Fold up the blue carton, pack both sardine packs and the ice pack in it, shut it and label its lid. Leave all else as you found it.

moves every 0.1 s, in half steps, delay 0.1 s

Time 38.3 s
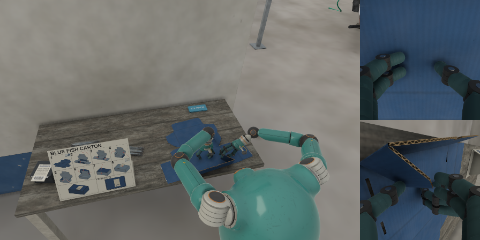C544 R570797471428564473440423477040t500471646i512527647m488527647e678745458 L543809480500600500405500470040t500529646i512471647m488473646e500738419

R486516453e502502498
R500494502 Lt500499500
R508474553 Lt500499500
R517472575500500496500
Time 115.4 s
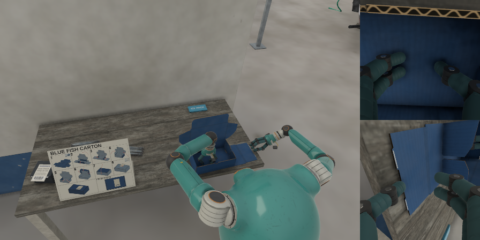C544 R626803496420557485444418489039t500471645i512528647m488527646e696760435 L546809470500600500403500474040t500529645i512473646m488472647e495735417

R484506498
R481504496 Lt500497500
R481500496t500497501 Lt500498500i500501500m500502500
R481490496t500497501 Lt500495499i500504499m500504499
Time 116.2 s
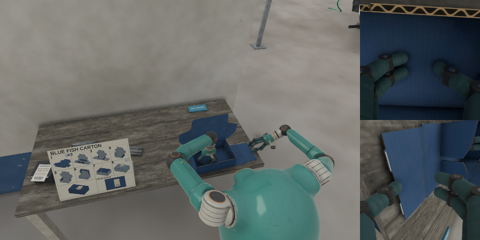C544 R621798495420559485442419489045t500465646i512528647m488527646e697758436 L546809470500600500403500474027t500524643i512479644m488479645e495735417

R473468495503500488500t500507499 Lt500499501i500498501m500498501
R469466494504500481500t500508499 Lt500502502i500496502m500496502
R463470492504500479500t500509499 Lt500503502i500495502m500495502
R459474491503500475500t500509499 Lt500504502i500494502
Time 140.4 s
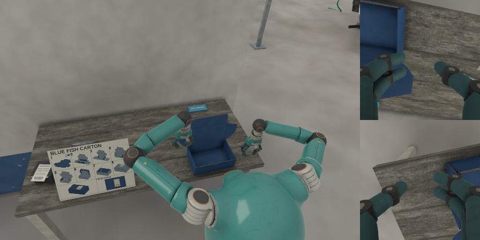C544 R605778464500600500400500493036t500473645i512526647m488526647e676729444 L504750457498599512406502467039t500529645i512472646m488473646e448702401

B503532476
B504533475
B504534473
B504536472
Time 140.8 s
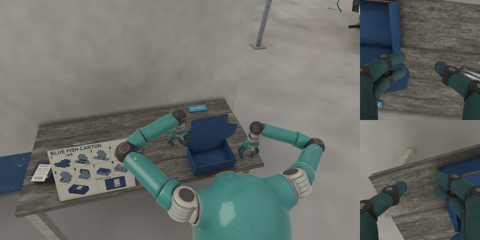C544 R599778459500600500400500500036t500473645i512526647m488526647e668729433 L497750459499599512403502474039t500529645i512472646m488473646e438702408

B504537471
B504537471
B504538471
B504539470
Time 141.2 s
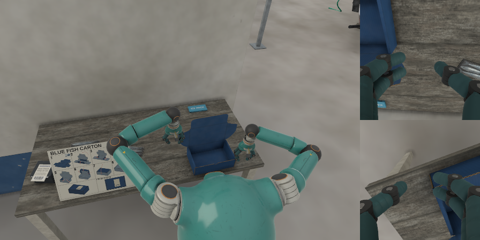C544 R592778454500600500400500509036t500473645i512526647m488526647e658729422 L490750463500599512402502483039t500529645i512472646m488473646e426702417

B505540469
B505539469
B505540469
B504539469
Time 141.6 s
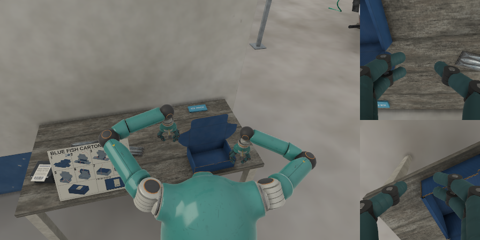C544 R583778449500600500402500520036t500473645i512526647m488526647e646729411 L483750469502599512400502493039t500529645i512472646m488473646e415702428

B504539469
B504538470
B505538471
B505538471
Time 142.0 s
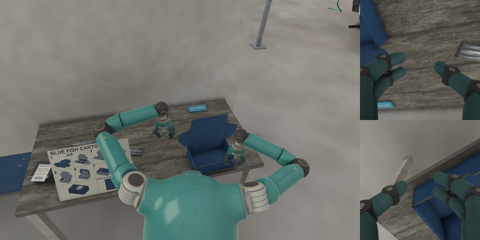C544 R576778445500600500404500528036t500473645i512526647m488526647e634729402 L477750473503599512400502501039t500529645i512472646m488473646e406702440

B504536472
B503534473
B503533474
B504532475
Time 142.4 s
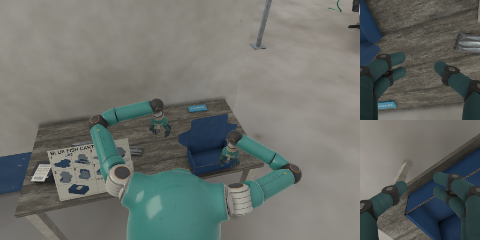C544 R567778442500600500407500536036t500473645i512526647m488526647e623729394 L472750479504599511401502511039t500529645i512472646m488473646e398702451

B504531476
B503529478
B502526480
B502524481
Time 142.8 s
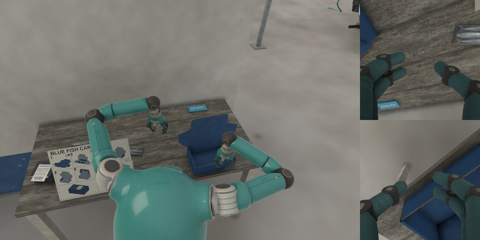C544 R560778441500600500410500543036t500473645i512526647m488526647e612729389 L467751484504599511402503518039t500529645i512472646m488473646e392702461

B502522482
B502519485
B502517487
B502515488
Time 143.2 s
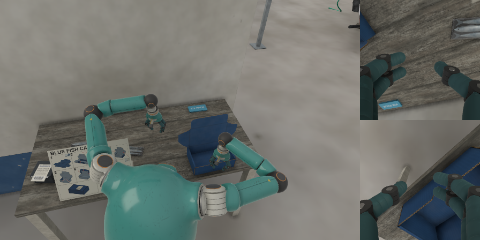C544 R556778440500600500412500547036t500473645i512526647m488526647e605729385 L465750487505599511402502522039t500529645i512472646m488473646e389702468

B501513490
B501510492
B501507495
B500504497
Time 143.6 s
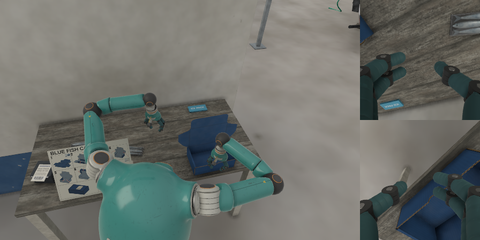C544 R553778440500600500413500549036t500473645i512526647m488526647e601729384 L464750490505599511403503525039t500529645i512472646m488473646e387702472

hold
hold
hold
hold
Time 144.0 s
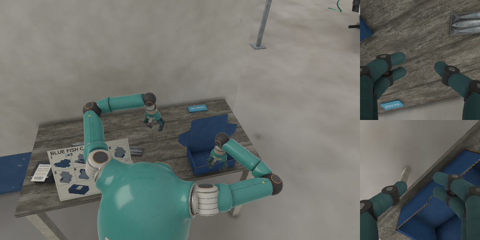C544 R553778439500600500413500549036t500473645i512526647m488526647e601729384 L464750489505599511403502525039t500529645i512472646m488473646e387702472

hold
R500474500 L459500513498482500500t500509500i500492500m500491500
R500450500 L418500526498464498500t500517500i500483500m500482500
R498440500 L399500532498456496500t500524500i500476500m500475500
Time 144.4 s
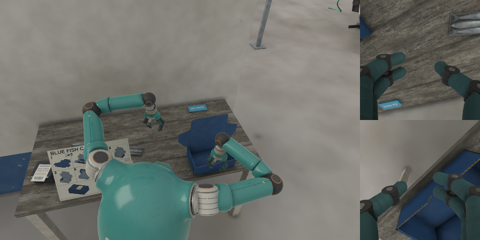C544 R553775439500600500413500549036t500473645i512526647m488526647e601726384 L458750492504599510401502516046t500533646i512469647m488469646e380702470

R498446500e503464508 L399502532498456498500t500523500i500476500m500476500
R502466500e502470504 L403500532496456498500
R502488500 L405502529496456498500m500492500
L402510524498456498500
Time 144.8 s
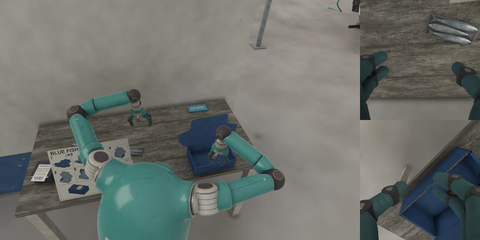C544 R553765439500600500413500549036t500473645i512526647m488526647e602721385 L437751498503600509402505483096t500557646i512444647m488444647e365701461

L401518518498456498500i500499500
L403526511498456500500
L404532509498456500500
L404536505498458498500
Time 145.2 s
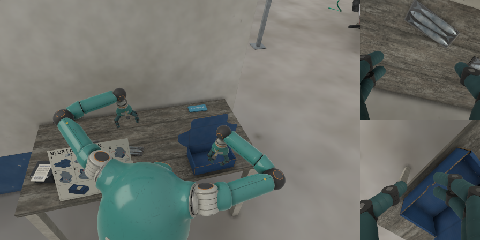C544 R553765439500600500413500549036t500473645i512526647m488526647e602721385 L415755502501600508413505451099t500559646i512442647m488442647e354699450

L404534505498458498500
L402534505496456498500
L404534505496456498500
L406534505498458498500
